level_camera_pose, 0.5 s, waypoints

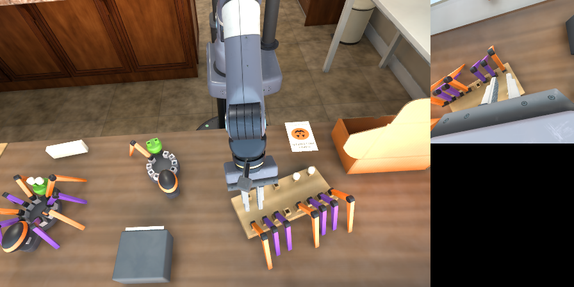R 53 564 229, 8 92 -38, -99 4 -12, 21. Base. Camera 687, -6 80 59, 100 7 0
R513641307508592462401504488021 B500500500

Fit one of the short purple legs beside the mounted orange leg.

R523641301514593465407500464021
